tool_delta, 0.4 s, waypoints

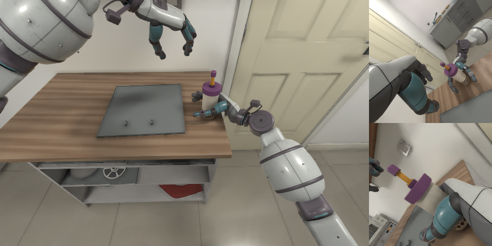R 50 428 516, -99 12 -1, -1 0 100, 89, tips 21 3 153, 30 113 154, 5 112 154. L -33 225 544, 10 94 32, -98 15 -15, 60, tips 21 -18 153, 30 -98 155, 6 -98 154. Camera 485, 0 72 69, 100 0 0

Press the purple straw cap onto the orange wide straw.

R501499439500500500501t500500500i500500500m500500500 L500500500500500500501t500500500i500499500m500500500
